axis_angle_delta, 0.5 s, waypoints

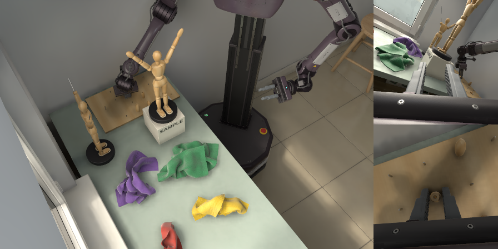R 285 -498 770, -40 -30 -87, -60 80 0, 20. L 193 150 911, 64 -76 12, -72 -54 43, 30. Base. Camera 1319 219 2207, -54 -21 -82, -34 94 -2

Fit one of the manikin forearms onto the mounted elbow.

right position: 0.1 0.0 1.5; gripper: 0.8
left position: 0.0 0.0 0.0; rotation: -1.00 -0.08 -0.01 0.1
base: 0.0 0.0 0.0
